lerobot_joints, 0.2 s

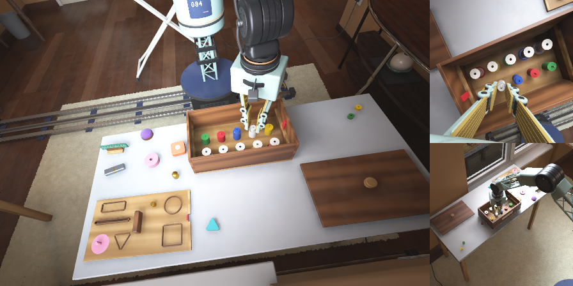R joints -6 60 79 0 41 38, 952 100 813, 0 0 -100, -52 -85 0, 25. Torso joints 160. Camera 1353 -27 1363, -54 -2 -84, 13 99 -10
{"j1.pos": -6.2, "j2.pos": 59.9, "j3.pos": 78.8, "j4.pos": -0.1, "j5.pos": 41.5, "j6.pos": 37.7, "grip.pos": 14, "t1.pos": 160.0}

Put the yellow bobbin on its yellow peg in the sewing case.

{"j1.pos": -6.6, "j2.pos": 57.9, "j3.pos": 79.0, "j4.pos": -0.1, "j5.pos": 43.4, "j6.pos": 38.1, "grip.pos": 14, "t1.pos": 160.2}
